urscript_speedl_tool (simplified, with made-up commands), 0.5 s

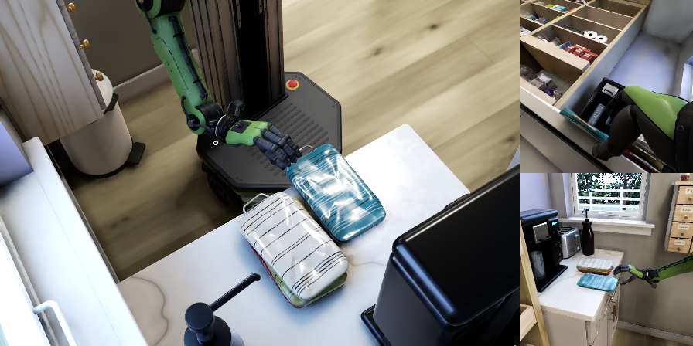R -1 1207 770, 71 45 -55, 37 -89 -26, 63, tips 15 7 124, 21 87 125, 4 84 125, -13 85 121. Camera 2149, -4 85 52, 100 5 0

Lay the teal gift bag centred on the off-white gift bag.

speedl(in_tool([0.000, 0.005, 0.051, -0.07, -0.07, 0.08]), a=5)
rq_move(127)
set_thumb([0.000, 0.011, 0.000])
set_index([0.000, -0.017, 0.000])
set_middle([0.000, -0.013, 0.000])
set_ring([0.000, -0.014, 0.000])
